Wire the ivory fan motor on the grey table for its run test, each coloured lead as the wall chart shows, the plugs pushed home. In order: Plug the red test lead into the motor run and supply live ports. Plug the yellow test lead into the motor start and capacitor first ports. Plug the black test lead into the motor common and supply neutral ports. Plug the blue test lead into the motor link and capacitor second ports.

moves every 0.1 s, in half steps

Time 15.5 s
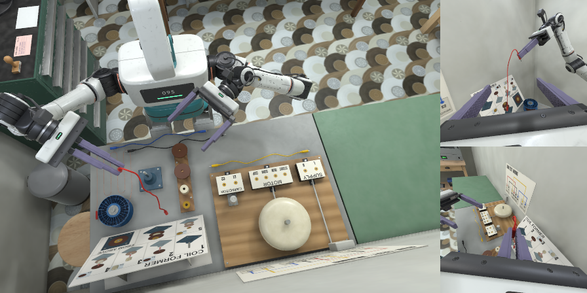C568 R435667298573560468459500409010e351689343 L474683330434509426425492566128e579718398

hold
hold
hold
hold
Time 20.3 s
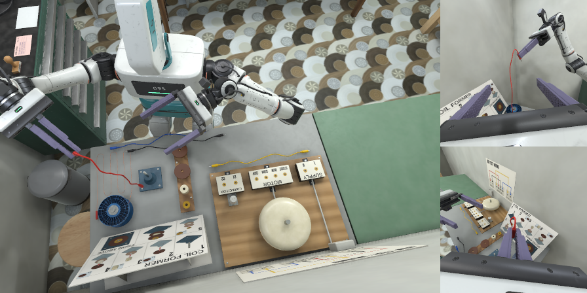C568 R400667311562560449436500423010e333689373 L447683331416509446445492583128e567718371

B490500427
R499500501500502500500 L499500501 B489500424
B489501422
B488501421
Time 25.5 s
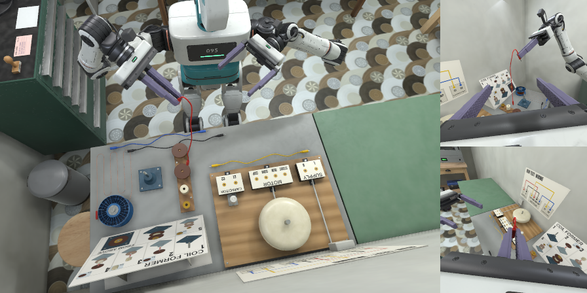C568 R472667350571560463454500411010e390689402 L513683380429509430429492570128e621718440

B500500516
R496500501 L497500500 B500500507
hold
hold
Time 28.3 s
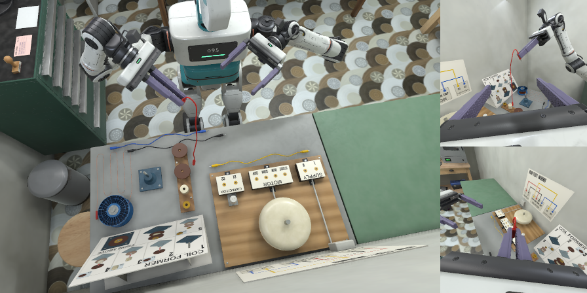C568 R474667350572560465456500410010e392689399 L514683381431509428428492569128e622718444

hold
hold
hold
hold
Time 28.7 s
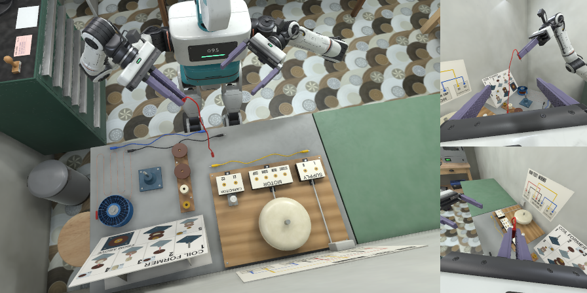C568 R474667350572560465456500410010e392689399 L514683381431509428428492569128e622718444

hold
hold
hold
hold
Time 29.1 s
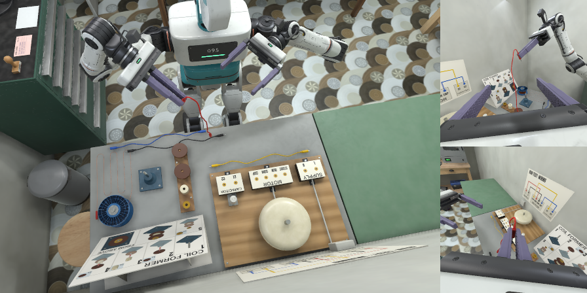C568 R474667350572560465456500410010e392689399 L514683381431509428428492569128e622718444

hold
hold
hold
hold
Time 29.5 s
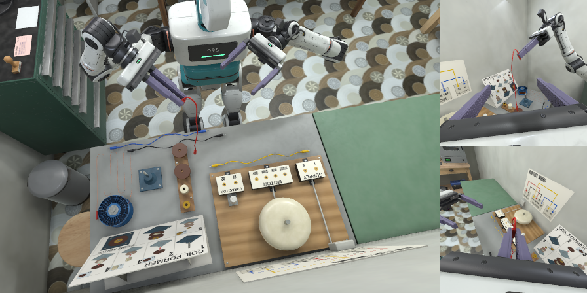C568 R474667350572560465456500410010e392689399 L514683381431509428428492569128e622718444

hold
hold
hold
hold
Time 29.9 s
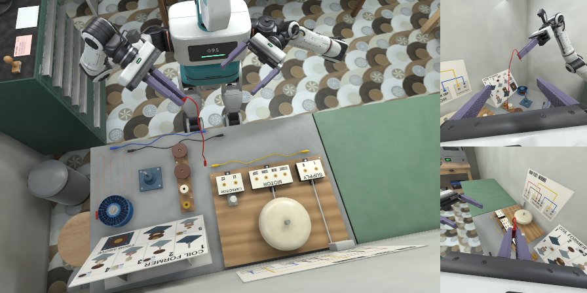C568 R474667350572560465456500410010e392689399 L514683381431509428428492569128e622718444

hold
hold
hold
hold
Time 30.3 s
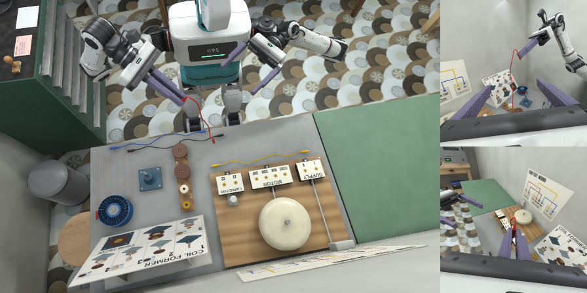C568 R474667350572560465456500410010e392689399 L514683381431509428428492569128e622718444

hold
hold
hold
hold
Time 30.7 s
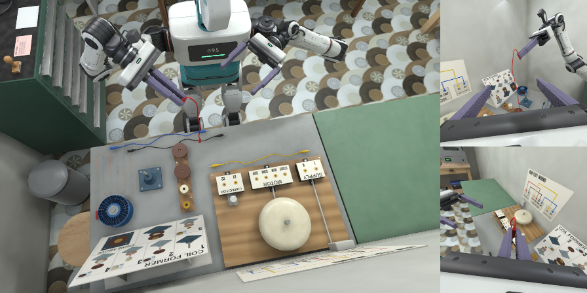C568 R474667350572560465456500410010e392689399 L514683381431509428428492569128e622718444

hold
hold
hold
hold
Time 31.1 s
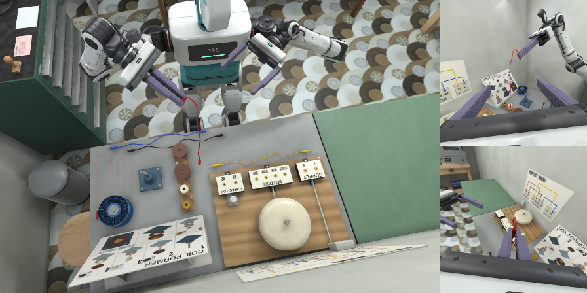C568 R474667350572560465456500410010e392689399 L514683381431509428428492569128e622718444

hold
hold
hold
hold
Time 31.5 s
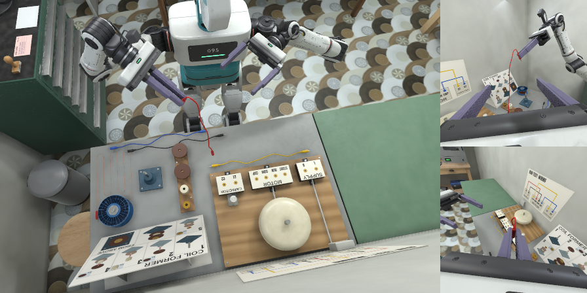C568 R474667350572560465456500410010e392689399 L514683381431509428428492569128e622718444

hold
hold
hold
hold
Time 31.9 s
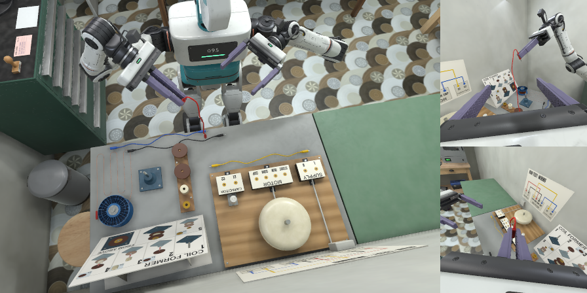C568 R474667350572560465456500410010e392689399 L514683381431509428428492569128e622718444

hold
hold
hold
hold
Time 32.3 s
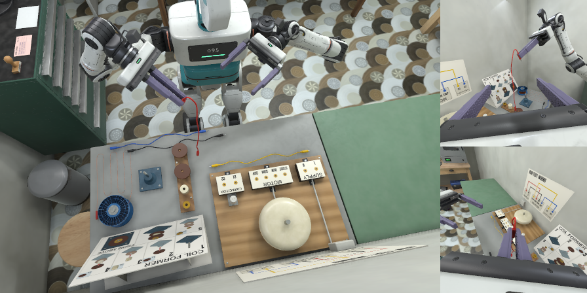C568 R474667350572560465456500410010e392689399 L514683381431509428428492569128e622718444

hold
hold
hold
hold
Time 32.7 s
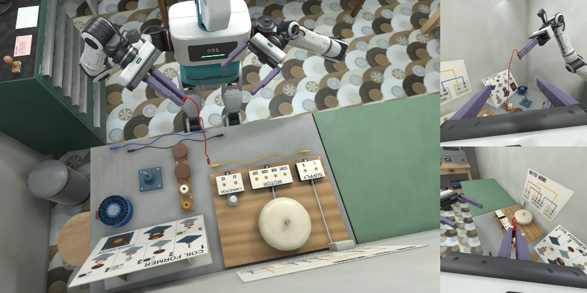C568 R474667350572560465456500410010e392689399 L514683381431509428428492569128e622718444

hold
hold
hold
hold
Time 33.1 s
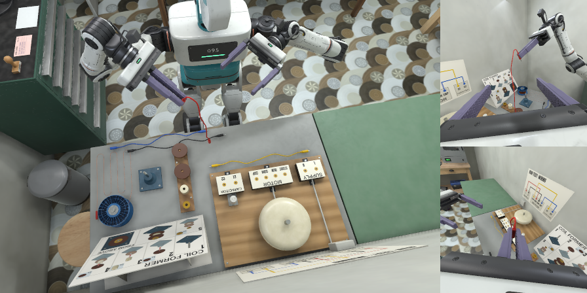C568 R474667350572560465456500410010e392689399 L514683381431509428428492569128e622718444

hold
hold
hold
hold
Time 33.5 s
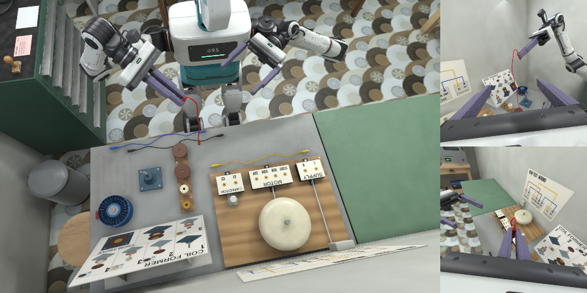C568 R474667350572560465456500410010e392689399 L514683381431509428428492569128e622718444

hold
hold
hold
hold
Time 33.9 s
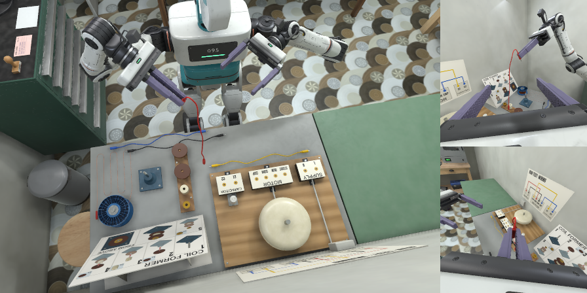C568 R474667350572560465456500410010e392689399 L514683381431509428428492569128e622718444

hold
hold
hold
hold
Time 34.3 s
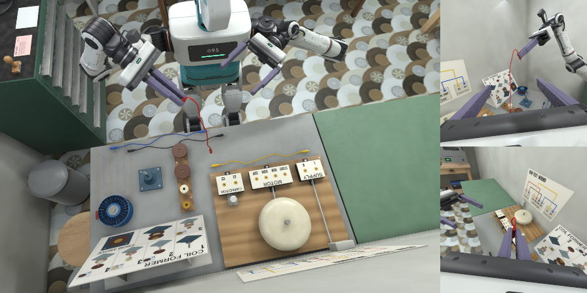C568 R474667350572560465456500410010e392689399 L514683381431509428428492569128e622718444

hold
hold
hold
hold
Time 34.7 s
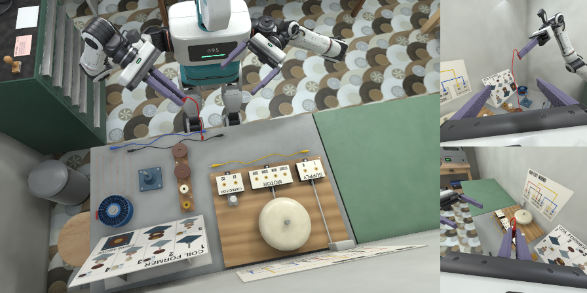C568 R474667350572560465456500410010e392689399 L514683381431509428428492569128e622718444

hold
hold
hold
hold
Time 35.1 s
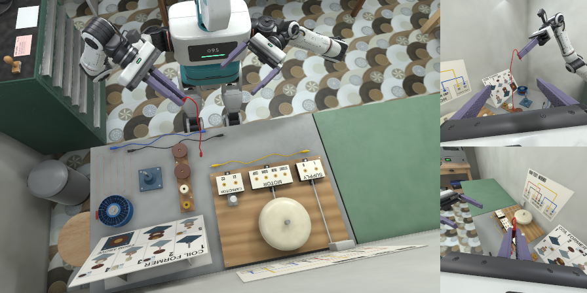C568 R474667350572560465456500410010e392689399 L514683381431509428428492569128e622718444

hold
hold
hold
hold
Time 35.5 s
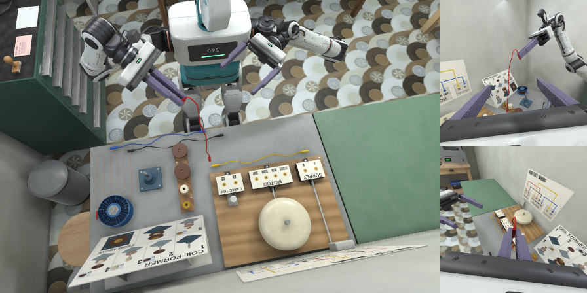C568 R474667350572560465456500410010e392689399 L514683381431509428428492569128e622718444

hold
hold
hold
hold
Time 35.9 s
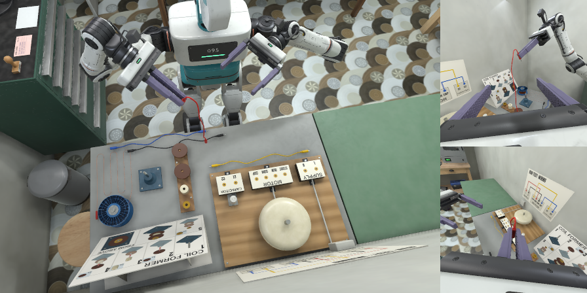C568 R474667350572560465456500410010e392689399 L514683381431509428428492569128e622718444

hold
hold
hold
hold
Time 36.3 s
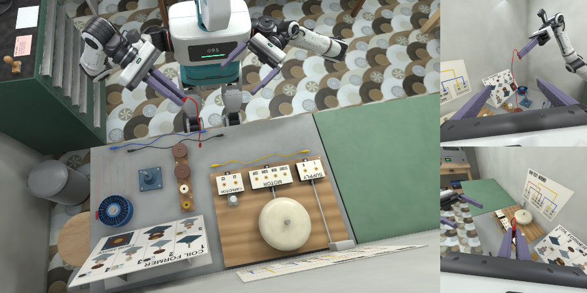C568 R474667350572560465456500410010e392689399 L514683381431509428428492569128e622718444

hold
hold
hold
hold
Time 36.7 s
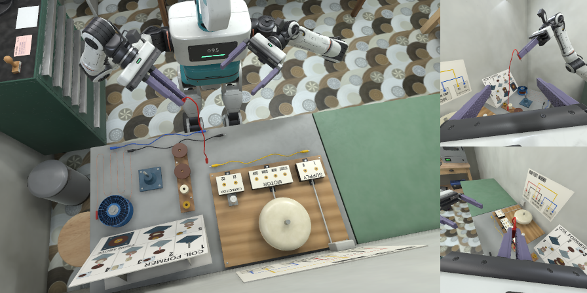C568 R474667350572560465456500410010e392689399 L514683381431509428428492569128e622718444

hold
hold
hold
hold
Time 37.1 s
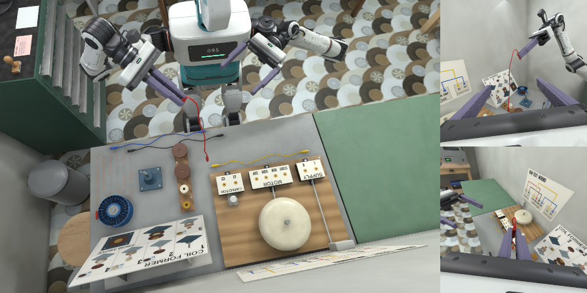C568 R474667350572560465456500410010e392689399 L514683381431509428428492569128e622718444

hold
hold
hold
hold
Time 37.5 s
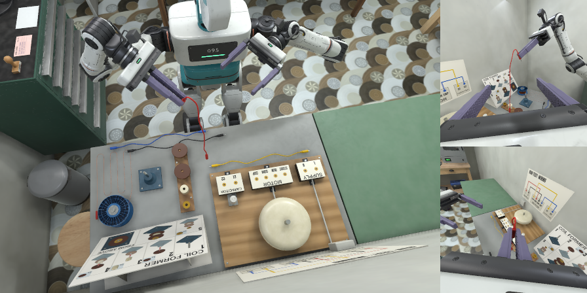C568 R474667350572560465456500410010e392689399 L514683381431509428428492569128e622718444

hold
hold
hold
hold
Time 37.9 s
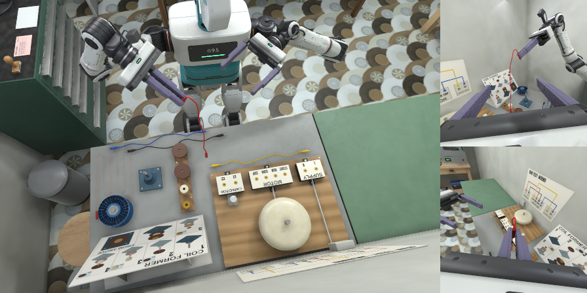C568 R474667350572560465456500410010e392689399 L514683381431509428428492569128e622718444

hold
hold
hold
hold
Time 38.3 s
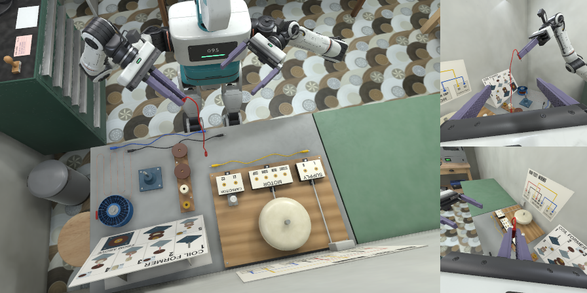C568 R474667350572560465456500410010e392689399 L514683381431509428428492569128e622718444

hold
hold
hold
hold
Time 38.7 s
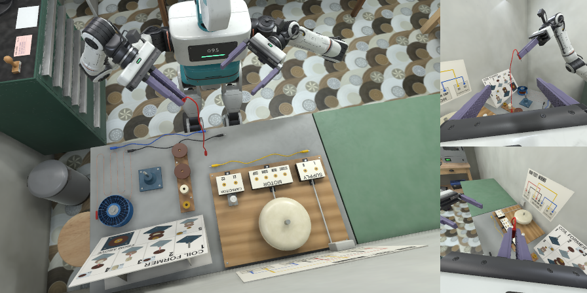C568 R474667350572560465456500410010e392689399 L514683381431509428428492569128e622718444

hold
hold
hold
hold
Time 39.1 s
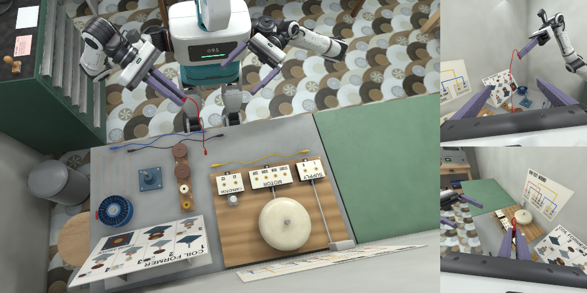C568 R474667350572560465456500410010e392689399 L514683381431509428428492569128e622718444

hold
hold
hold
hold
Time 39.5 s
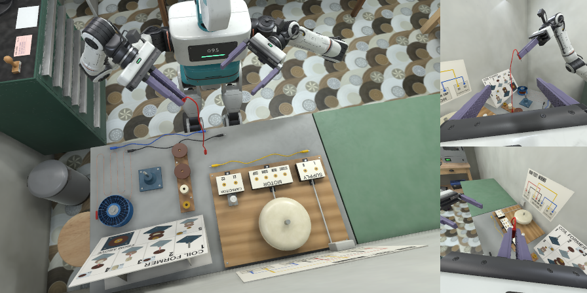C568 R474667350572560465456500410010e392689399 L514683381431509428428492569128e622718444

hold
hold
hold
hold
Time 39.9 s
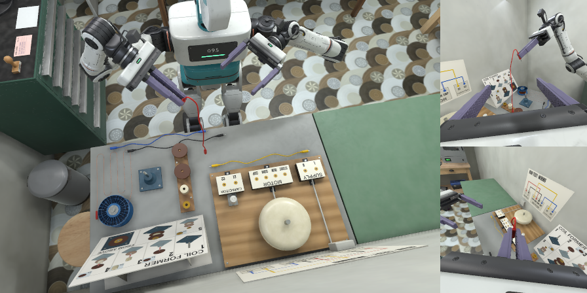C568 R474667350572560465456500410010e392689399 L514683381431509428428492569128e622718444

hold
hold
hold
hold
hold
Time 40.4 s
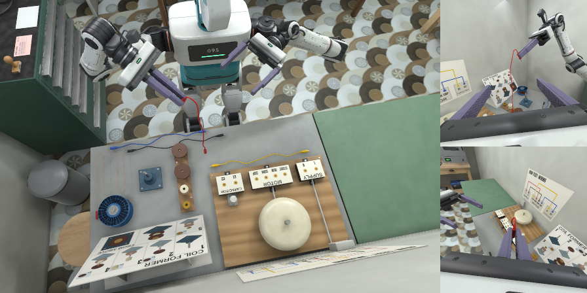C568 R474667350572560465456500410010e392689399 L514683381431509428428492569128e622718444

L501498499
L504492493498498504500
L509482486498496510500
L515472481497494514500
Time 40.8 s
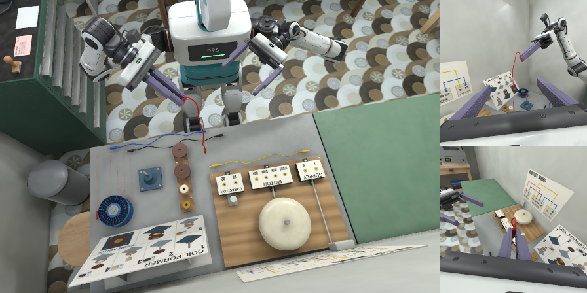C568 R474667350572560465456500410010e392689399 L516680378432505427427489567128e622719444

L522462474495492518500e504502507
L529454467494492522500e504500510
L537444463492492527500e503502509
L545438460490490531500e504504510
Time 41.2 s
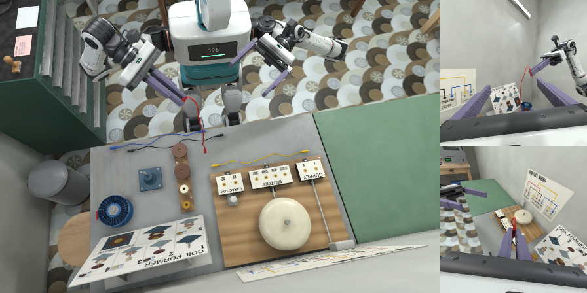C568 R474667350572560465456500410010e392689399 L523669371437489423426479563128e622719445

L552436459489490532500e505504511
L558434462486492532500e505502514
L562434467483494532500e507504513
L563440471481496529500e507506516
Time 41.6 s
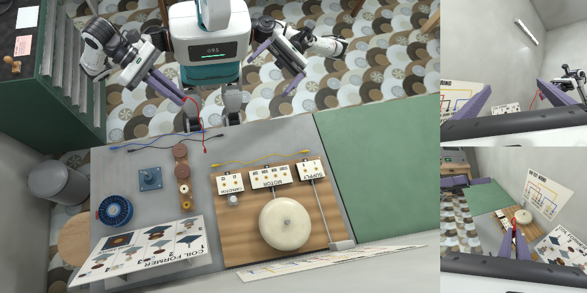C568 R474667350572560465456500410010e392689399 L536654363447466422429468563128e623720448

L563448474482498525500e504510516
L560456479482502519500e504510513
L554468485483504514500e504510513
L546484487484508507500e506506519
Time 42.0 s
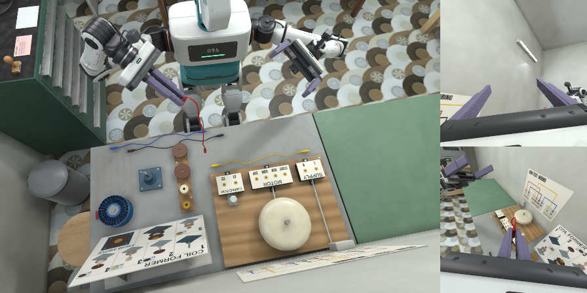C568 R474667350572560465456500410010e392689399 L548646359450450429435468569128e625721452

L536500488487510498500e506508519
Re500498500 L526518490492510488500e504506516
L522536488496510481500e504504516
L518558484505512473500e502500514
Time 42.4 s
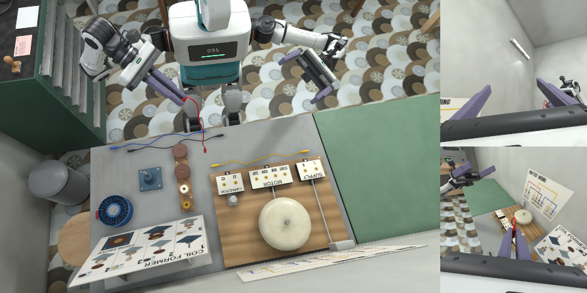C568 R474667350572560465456500410010e392689399 L554652356439453436438478575128e626722456

L519578479511510465500e504498516
L526598475518506458500e502496514
L539614472526502457500e502496511
L556628472534496454500e502496514
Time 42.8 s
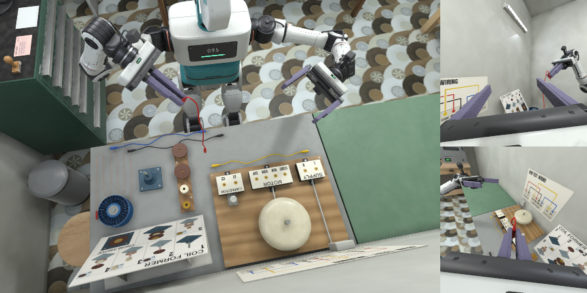C568 R474667350572560465456500410010e392689399 L561675351427484434436485575128e626722459

L574638474540490455500e502494511
L593640479544486456500e502494511
L609638488548482461500e501494507
L622630501551476466500e501494507
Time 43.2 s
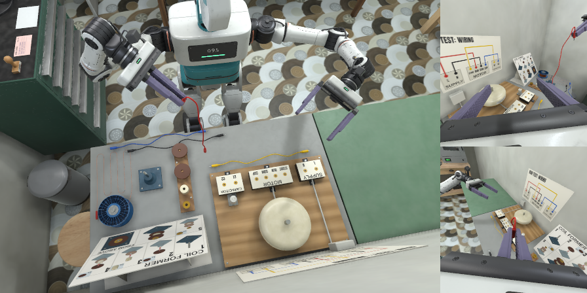C568 R474667350572560465456500410010e392689399 L583705347437530428423483561128e627721461

L625620514551472469500e501494507
L625608525549472473500e501496504
L621596535546470479500e501496504
L610582542543470482500e501496504
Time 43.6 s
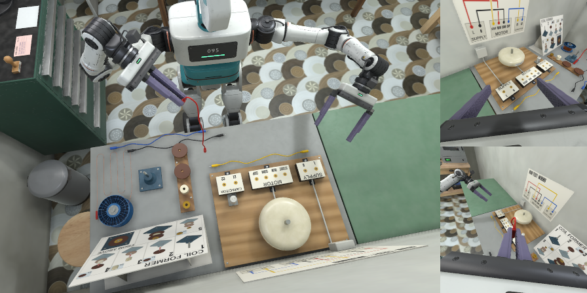C568 R474667350572560465456500410010e392689399 L610728354461564434409480535128e627720463

L599566544537472484500e501496501
L585552544533476488500
L569542542527478491500
L553532536523482492500
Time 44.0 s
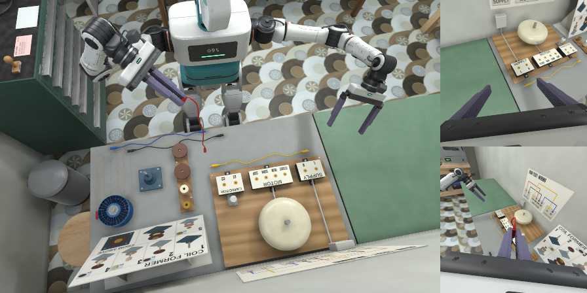C568 R474667350572560465456500410010e392689399 L628739363477581446403482513128e627719464

L537522528516488493500
L521512516509494497500
L508504506504496499500
hold
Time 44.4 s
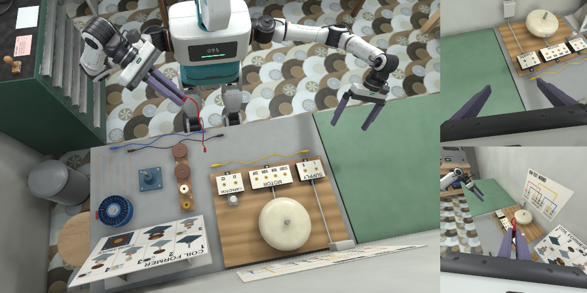C568 R474667350572560465456500410010e392689399 L632742366482585450402483507128e627719464

hold
hold
R513500505500498500500
R524500508499494499500
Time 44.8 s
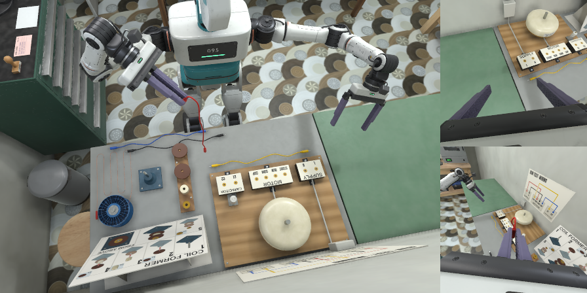C568 R475667351572560465457500410010e392689399 L632741366482585450402483508128e627719464

R535500511499492499500
R542500516499490499500
R552502517499488496500
R562504519499486496500
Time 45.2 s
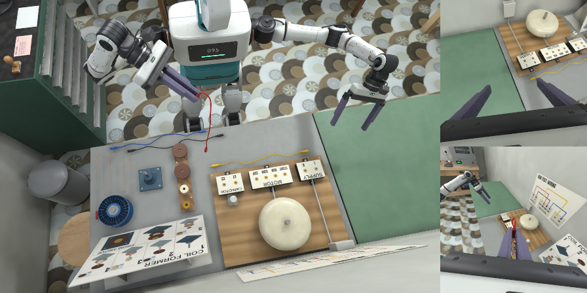C568 R486667354576558471464500407010e396689396 L632741366482585450402483508128e627719464

R569506521499486496500
R577508524499484496500
R587510526499482496500
R595512526499480493500
